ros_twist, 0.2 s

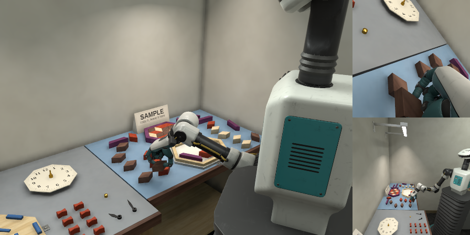R 463 -310 72, 0 -1 -100, 100 2 0, 19, tips 17 23 107, 17 69 108, 6 44 66, -10 40 59, -21 39 53. Base. Camera 30 646 730, 33 -86 -39, -93 -37 2

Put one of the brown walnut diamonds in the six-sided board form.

twist: {linear: {x: -0.017, y: -0.238, z: 0.014}, angular: {x: -0.04, y: 0.00, z: 0.40}}
gripper: {position: 0.004}
thumb: {thumb_x: 0.000, thumb_y: 0.000, thumb_z: 0.000}
index: {index_x: 0.000, index_y: 0.000, index_z: 0.000}
middle: {middle_x: 0.000, middle_y: 0.000, middle_z: -0.009}
ring: {ring_x: 0.001, ring_y: 0.004, ring_z: -0.006}
little: {little_x: -0.002, little_y: 0.005, little_z: -0.006}
cmd_vel: {linear: {x: 0.000, y: 0.000}, angular: {z: 0.00}}
